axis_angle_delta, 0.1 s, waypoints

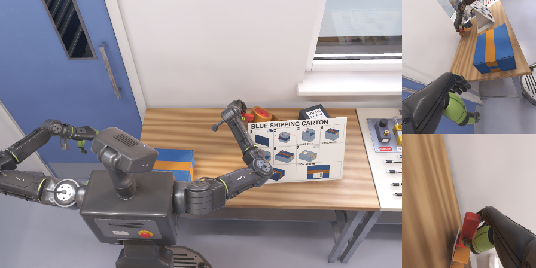R 639 -367 948, 23 -52 -82, 92 40 1, 17, tips 13 30 124, 21 62 126, 5 63 125, -13 55 120, -28 58 109. L 399 299 1005, 0 0 -100, -50 86 0, 60, tips 15 -10 124, 21 -85 125, 4 -84 125, -12 -85 122, -27 -87 109. Base. Camera -548 -344 2331, 61 9 -79, 6 -100 -7

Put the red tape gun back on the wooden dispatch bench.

right position: -0.1 0.4 -4.3; rotation: -0.62 0.05 -0.79 1.9; gripper: 0.3; thumb: 0.8 1.9 -0.6; index: -0.1 -0.9 -0.3; middle: 0.0 -0.8 -0.3; ring: 0.0 0.0 0.0; little: 0.0 0.1 0.0
left position: -0.1 0.1 0.0; rotation: 0.90 0.38 0.23 0.2; gripper: 6.0; thumb: 0.0 0.0 0.0; index: 0.0 0.1 0.0; middle: 0.0 0.0 0.0; ring: 0.0 0.0 0.0; little: 0.0 0.1 0.0
base: -0.1 0.0 0.0
